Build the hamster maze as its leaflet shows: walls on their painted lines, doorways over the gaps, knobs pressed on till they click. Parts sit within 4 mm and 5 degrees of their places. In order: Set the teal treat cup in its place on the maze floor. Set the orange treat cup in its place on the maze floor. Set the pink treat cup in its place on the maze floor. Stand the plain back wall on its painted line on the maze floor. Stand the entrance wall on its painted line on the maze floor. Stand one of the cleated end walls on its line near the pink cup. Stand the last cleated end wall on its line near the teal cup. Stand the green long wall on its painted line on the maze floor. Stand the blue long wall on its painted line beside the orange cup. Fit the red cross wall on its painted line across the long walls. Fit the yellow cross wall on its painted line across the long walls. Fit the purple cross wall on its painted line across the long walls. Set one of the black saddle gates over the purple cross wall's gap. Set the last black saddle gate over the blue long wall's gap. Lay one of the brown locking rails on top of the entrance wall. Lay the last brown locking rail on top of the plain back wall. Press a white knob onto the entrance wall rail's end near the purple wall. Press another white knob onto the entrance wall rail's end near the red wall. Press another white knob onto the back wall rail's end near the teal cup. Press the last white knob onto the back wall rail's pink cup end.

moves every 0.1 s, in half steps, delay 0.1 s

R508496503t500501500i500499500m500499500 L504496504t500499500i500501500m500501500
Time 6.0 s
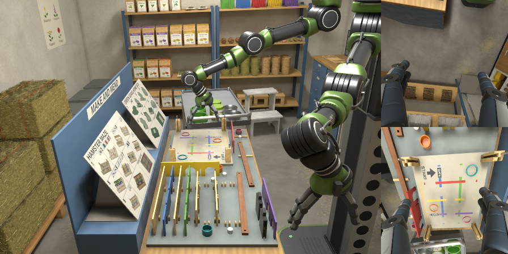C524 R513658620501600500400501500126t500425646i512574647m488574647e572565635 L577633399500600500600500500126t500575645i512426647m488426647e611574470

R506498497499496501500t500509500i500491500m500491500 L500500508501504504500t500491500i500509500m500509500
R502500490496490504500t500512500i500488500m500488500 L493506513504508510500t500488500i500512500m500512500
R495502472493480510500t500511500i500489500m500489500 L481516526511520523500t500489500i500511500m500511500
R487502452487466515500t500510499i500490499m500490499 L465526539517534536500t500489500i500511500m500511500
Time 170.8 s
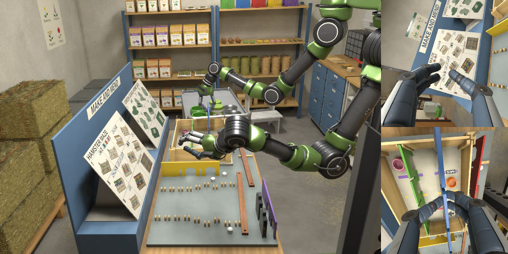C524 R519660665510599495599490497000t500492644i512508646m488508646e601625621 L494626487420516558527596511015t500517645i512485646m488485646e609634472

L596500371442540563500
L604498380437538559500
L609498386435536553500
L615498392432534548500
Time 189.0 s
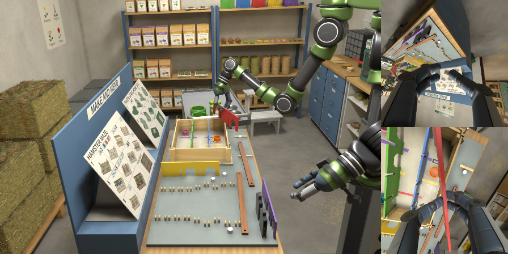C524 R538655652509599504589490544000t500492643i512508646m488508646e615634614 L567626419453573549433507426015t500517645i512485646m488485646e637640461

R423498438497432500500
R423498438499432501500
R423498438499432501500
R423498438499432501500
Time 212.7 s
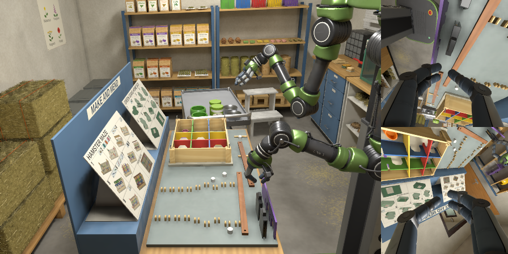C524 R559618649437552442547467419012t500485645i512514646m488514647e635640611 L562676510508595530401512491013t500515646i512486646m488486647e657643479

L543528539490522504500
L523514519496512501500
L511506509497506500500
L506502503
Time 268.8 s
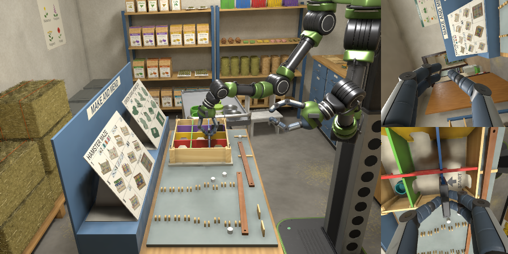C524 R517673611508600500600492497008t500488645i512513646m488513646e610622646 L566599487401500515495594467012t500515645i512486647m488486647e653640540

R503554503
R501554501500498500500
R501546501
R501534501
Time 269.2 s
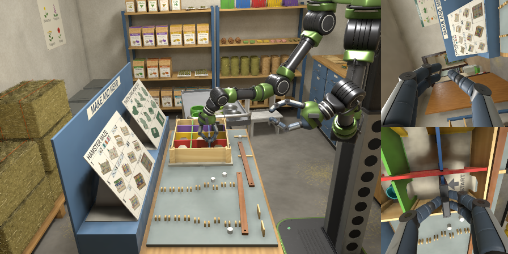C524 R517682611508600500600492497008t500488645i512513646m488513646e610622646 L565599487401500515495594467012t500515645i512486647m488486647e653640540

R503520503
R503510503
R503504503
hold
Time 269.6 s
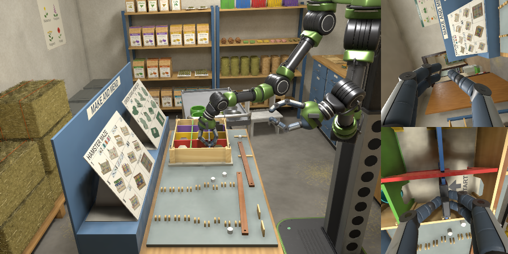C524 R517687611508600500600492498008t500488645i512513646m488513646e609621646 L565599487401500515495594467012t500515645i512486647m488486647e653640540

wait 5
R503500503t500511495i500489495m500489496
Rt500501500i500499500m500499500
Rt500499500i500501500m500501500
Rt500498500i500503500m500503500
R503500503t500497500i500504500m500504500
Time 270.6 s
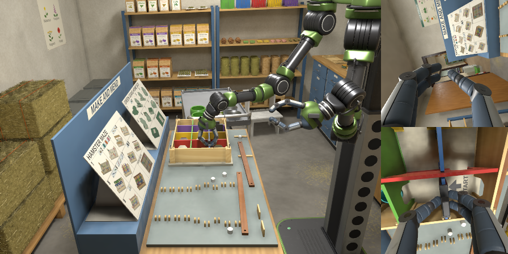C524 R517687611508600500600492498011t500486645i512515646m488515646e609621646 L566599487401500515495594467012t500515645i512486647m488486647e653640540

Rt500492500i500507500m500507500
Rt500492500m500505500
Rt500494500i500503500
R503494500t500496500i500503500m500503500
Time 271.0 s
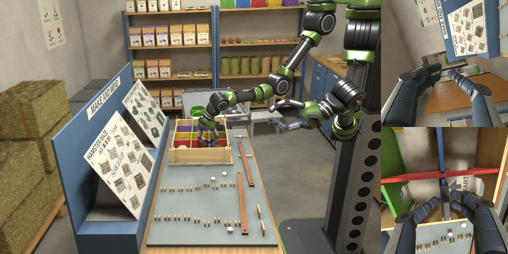C524 R517687611508600500600492498023t500480645i512520646m488520646e609622646 L565599487401500515495594467012t500515645i512486647m488486647e653640540

R503482500
R501466501
R503440503
R507422502
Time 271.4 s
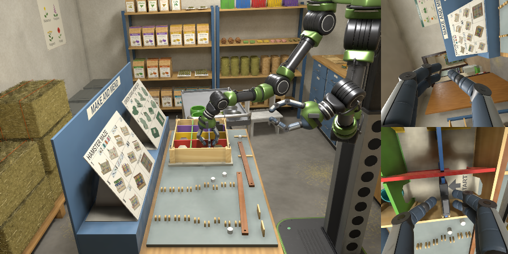C524 R517685611508600500600492498030t500476645i512523646m488523646e609622646 L565599487401500515495594467012t500515645i512486647m488486647e653640540

R523426492
R543444481
R576470464501500501500
R605488448503500503500
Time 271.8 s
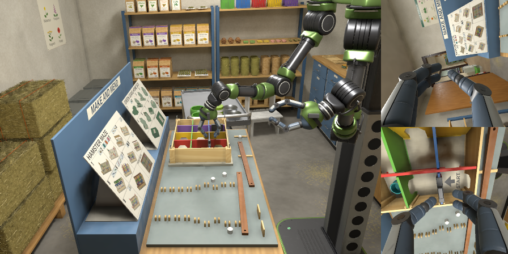C524 R520673610508600500600492498030t500476645i512523646m488523646e612623646 L565599487401500515495594467012t500515645i512486647m488486647e653640540

R629498436504498504500
R641504431503498506500
R641520431
R631540437503498503500
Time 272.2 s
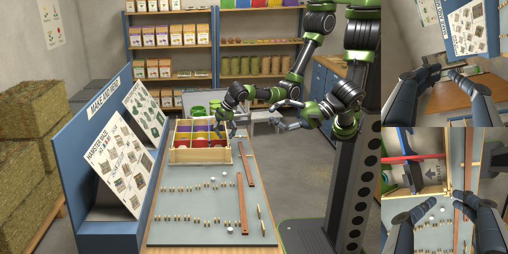C524 R541671599505600502600495499030t500476645i512523646m488523646e626631645 L566599487401500515495594467012t500515645i512486647m488486647e653640540

R603564449
R575580465501500501500
R542590480
R520586492
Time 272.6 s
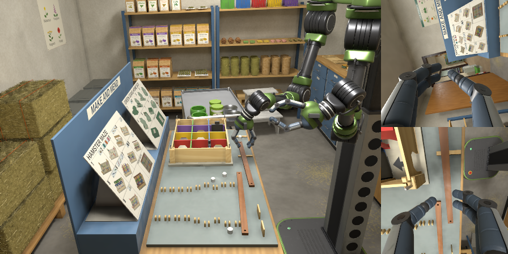C524 R560681590503600504600497499030t500476645i512523646m488523646e639636646 L566599487401500515495594467012t500515645i512486647m488486647e653640540

R507568499
R504544502
R503524503
R501512501
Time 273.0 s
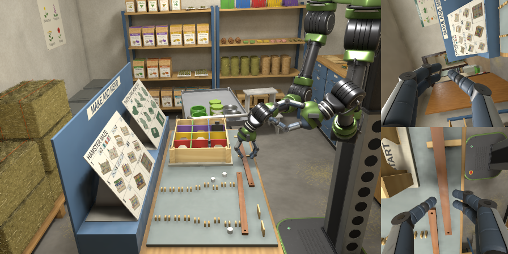C524 R563695588503600504600497499030t500476645i512523646m488523646e640637647 L565599487401500515495594467012t500515645i512486647m488486647e653640540

hold
hold
hold
hold
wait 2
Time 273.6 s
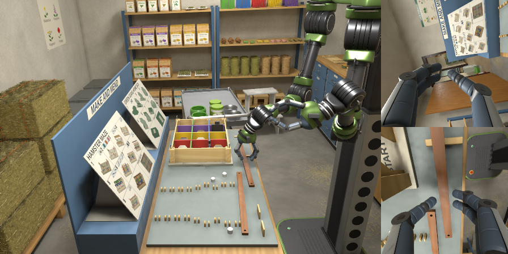C524 R562696588503600503600497499030t500476645i512523646m488523646e640637647 L565599487401500515495594467012t500515645i512486647m488486647e653640540

hold
R501508504
R501518504500498500500
R501534504
R500544503
R500544503
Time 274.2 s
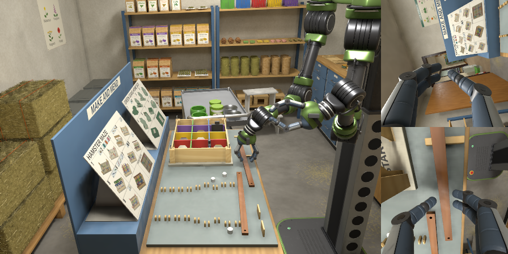C524 R562699589503600503600497500030t500476645i512523646m488523646e640637647 L566599487401500515495594467012t500515645i512486647m488486647e653640540

R501534501
R501518501
hold
hold
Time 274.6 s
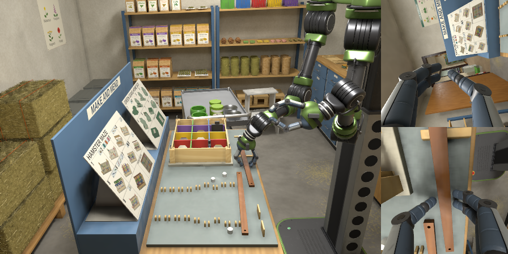C524 R562705589503600504600497500030t500476645i512523646m488523646e640637647 L565599487401500515495594467012t500515645i512486647m488486647e653640540

hold
Rt500504500i500496500m500495500
hold
R501500501t500504500i500496500
Rt500504500i500496500m500495500
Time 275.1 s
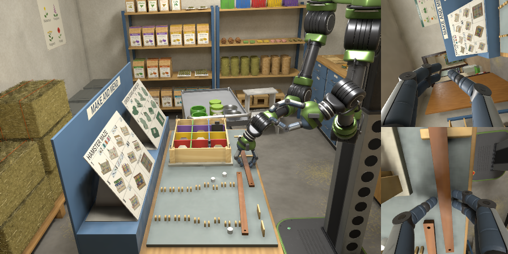C524 R562706589503600503600497500025t500478645i512521646m488520647e640637647 L566599487401500515495594467012t500515645i512486647m488486647e653640540

Rt500505500i500496500m500495500
Rt500499500i500496500m500501500
Rt500505498i500497499m500496498
Rt500514495i500491497m500489496
Rt500522490i500485494m500483493
Rt500523489i500483493m500482493
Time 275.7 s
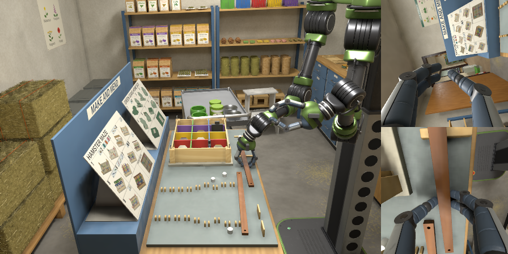C524 R562706589503600503600497500020t500481645i512518646m488518646e640637647 L566599487401500515495594467012t500515645i512486647m488486647e653640540

Rt500522490m500481493
Ri500482493
hold
hold
R503486503
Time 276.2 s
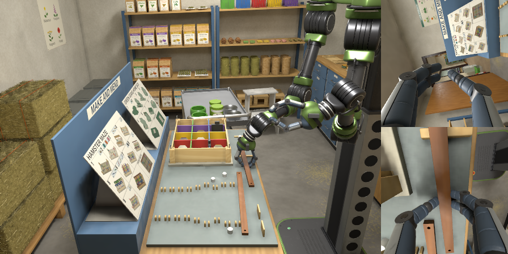C524 R562706589503600503600497500018t500483644i512518646m488518646e640637647 L566599487401500515495594467012t500515645i512486647m488486647e653640540

R503468503
R503436503
R500410508
R492390527
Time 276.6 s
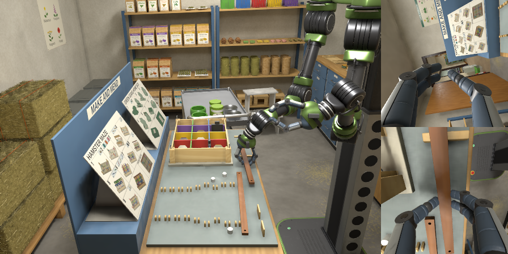C524 R562701589503600503600497500018t500483644i512518646m488518646e640637647 L565599487401500515495594467012t500515645i512486647m488486647e653640540

R484384550500502500500
R472386584
R460392612500502500500
R451416634500502500500
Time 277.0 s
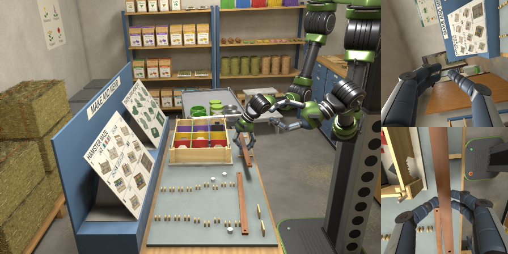C524 R558679599502600503600498499018t500483644i512518646m488518646e640638652 L566599487401500515495594467012t500515645i512486647m488486647e653640540

R449444644
R449472644500502500500
R452488636500502500500
R460504612500502500500
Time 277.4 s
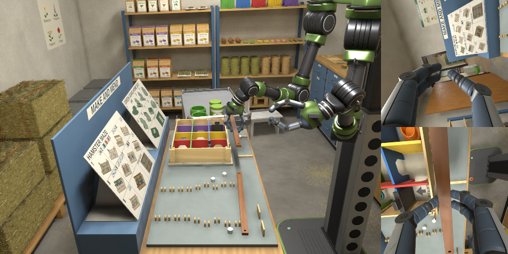C524 R550670620503600502600497498018t500483644i512518646m488518646e639639657 L565599487401500515495594467012t500515645i512486647m488486647e653640540

R471516585500502500500
R483522552
R492524527t500520491
R500518511
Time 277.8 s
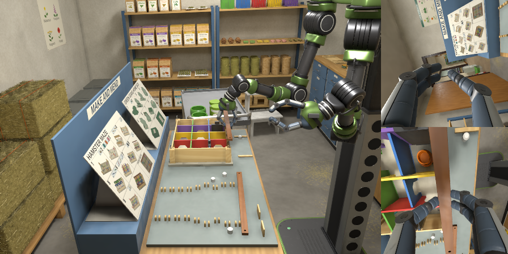C524 R543672636503600501600497497018t500483644i512518646m488518646e638639662 L565599487401500515495594467012t500515645i512486647m488486647e653640540

R501510504
hold
hold
hold
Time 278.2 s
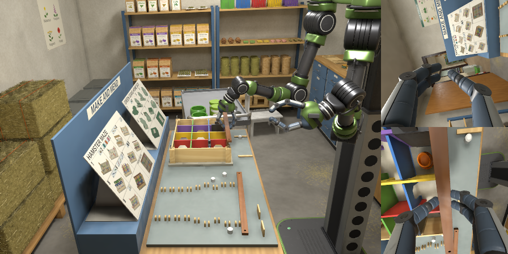C524 R543675638503600502600497497018t500483644i512518646m488518646e639639662 L565599487401500515495594467012t500515645i512486647m488486647e653640540

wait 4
R503504500500500497500
R503510500500500494500
R503512500t500520492i500481492m500481492
R503510503
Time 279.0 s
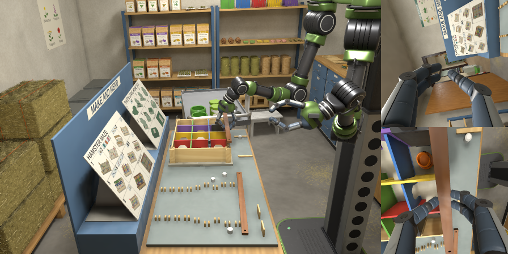C524 R543675637504600502600496497018t500483644i512518646m488518646e638639662 L566599487401500515495594467012t500515645i512486647m488486647e653640540

R503510503
R503512503
R504512502
R503512500
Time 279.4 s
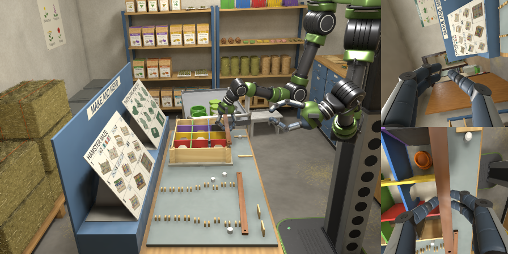C524 R543678638506600502600494497018t500482645i512518646m488517646e638639662 L565599487401500515495594467012t500515645i512486647m488486647e653640540

R501512501
R501512501
R503508503
hold
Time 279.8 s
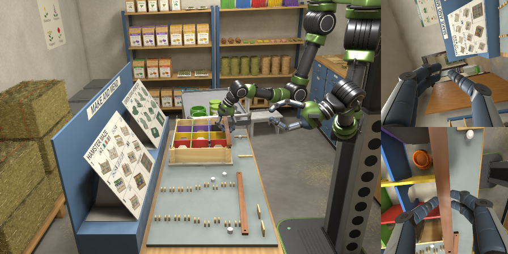C524 R543680637506600502600494497018t500482645i512517646m488517646e639639662 L565599487401500515495594467012t500515645i512486647m488486647e653640540

hold
hold
R501498501
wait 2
R501504501
R503508503
R503512503
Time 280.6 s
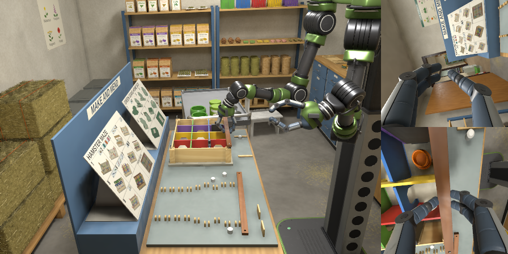C524 R543681637506600502600495497018t500482645i512517646m488517646e639639662 L565599487401500515495594467012t500515645i512486647m488486647e653640540

R503512503
R503508503
hold
R501500501
